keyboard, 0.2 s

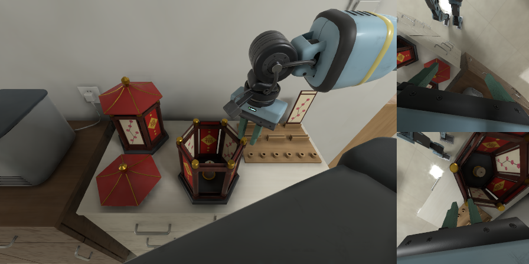R 129 336 311, 1 100 0, -79 0 62, 24. L -299 207 49, 0 100 0, -92 0 -39, 110. Base. Head -23 46. Camera 578, 0 72 70, 100 0 0

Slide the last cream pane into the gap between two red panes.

R> d34 w32 e6
